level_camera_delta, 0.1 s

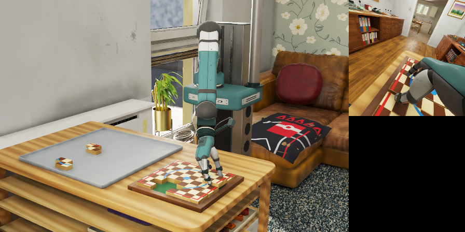R 131 571 1297, 35 91 -24, -57 0 -82, 37, tips 15 11 125, 15 82 125, 7 44 65. Base. Camera 610, 0 27 96, 100 0 0

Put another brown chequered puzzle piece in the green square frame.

R499500500500500500503t500497500i500503500m500500500 B500500500
